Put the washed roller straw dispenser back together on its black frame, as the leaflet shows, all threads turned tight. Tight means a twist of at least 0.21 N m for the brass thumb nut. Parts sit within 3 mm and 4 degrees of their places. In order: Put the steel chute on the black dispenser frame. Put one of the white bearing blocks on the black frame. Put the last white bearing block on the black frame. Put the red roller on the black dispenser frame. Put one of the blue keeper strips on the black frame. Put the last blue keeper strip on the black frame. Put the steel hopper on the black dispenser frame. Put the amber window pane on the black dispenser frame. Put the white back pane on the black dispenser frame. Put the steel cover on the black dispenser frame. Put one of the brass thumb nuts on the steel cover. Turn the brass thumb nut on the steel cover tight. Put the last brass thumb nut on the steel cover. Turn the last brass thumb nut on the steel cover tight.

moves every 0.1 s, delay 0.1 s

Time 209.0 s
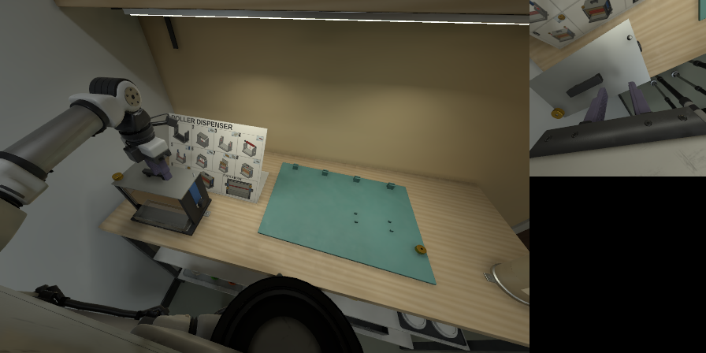C546 R431597341499600499590500457038e421547253 E514546

R564509489500489499503e501497500
R563510489500489499500e501499506
R563511490500489499500e498509514
R563511490500488499500e499509520
R563512490500488499500e502502523
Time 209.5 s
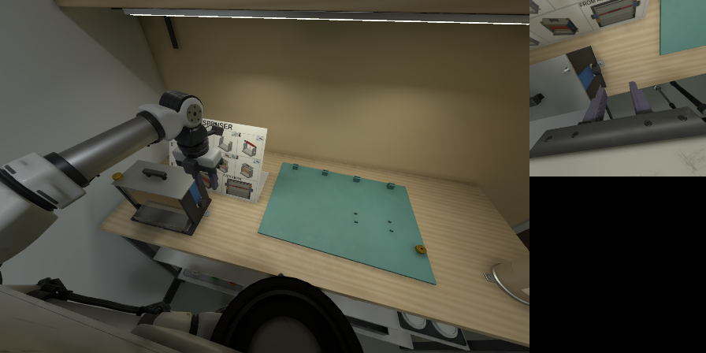C546 R468603335500600499598500479041e421547258 E514546

R563512489500488499500e503506530
R563512489500488499500e506504535
R562512490500487500500e510501540
R562512490500487500503e513504546
R562512489500487499500e520499548
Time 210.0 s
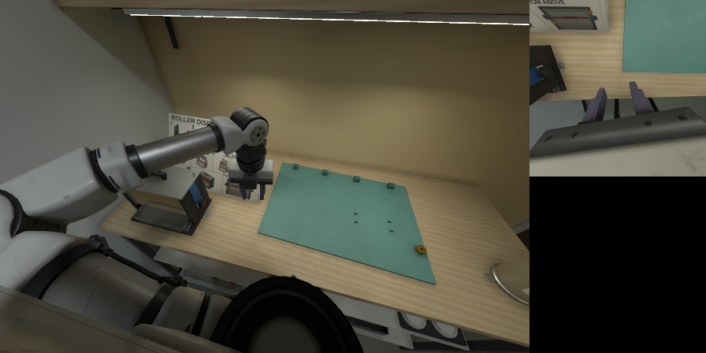C546 R502610329500600499600500502041e426549278 E514546

R562512489500487499500e526497550
R562512489500488499500e532502554
R562512490500488499500e537509557
R562512490500487500500e544503554
R562511490500487500500e550498549
